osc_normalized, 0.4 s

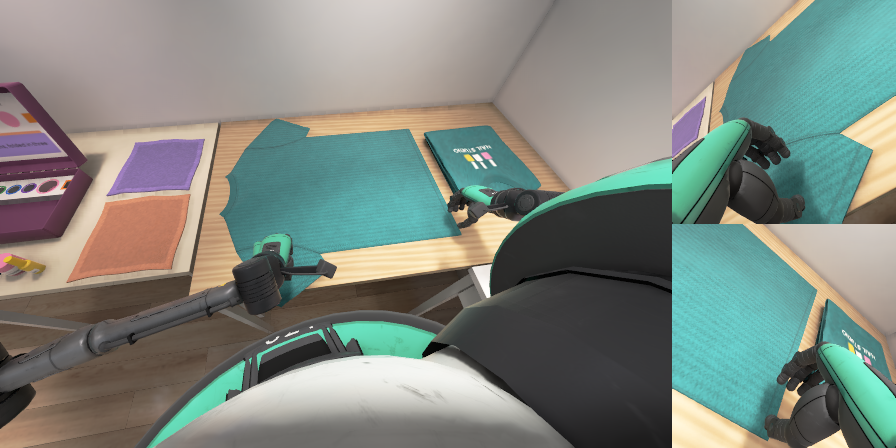R 290 -465 59, 1 1 -100, 98 -20 0, 38, tips 15 21 124, 21 73 125, 4 73 125, -12 74 122, -28 76 109. L 311 8 61, 1 0 -100, -98 20 -1, 46, tips 15 -16 124, 21 -77 125, 4 -77 126, -12 -78 122, -28 -80 109. Base. Head -20 56. Camera 86 -24 572, 49 -19 -85, -34 -94 2

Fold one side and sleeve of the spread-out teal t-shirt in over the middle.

[-0.001, -0.007, -0.039, 0.000, 0.000, 0.000, 0.21, 0.000, 0.000, 0.000, 0.000, 0.000, 0.000, 0.000, 0.000, 0.000, 0.000, 0.000, 0.000, 0.000, 0.000, 0.000, -0.002, 0.001, -0.040, 0.000, 0.000, 0.000, 0.04, 0.000, 0.000, 0.000, 0.000, 0.000, 0.000, 0.000, 0.000, 0.000, 0.000, 0.000, 0.000, 0.000, 0.000, 0.000, 0.000, 0.000, 0.000, 0.000, 0.000]
